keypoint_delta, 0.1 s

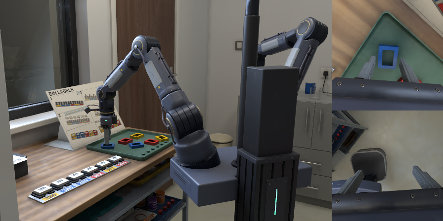R 434 300 1625, 0 100 0, 94 0 34, 110. L -270 479 1514, 0 100 0, -6 0 100, 53. Base. Camera 523, 0 22 98, 100 0 0

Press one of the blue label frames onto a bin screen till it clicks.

R500500500500500501500500501 L499500500
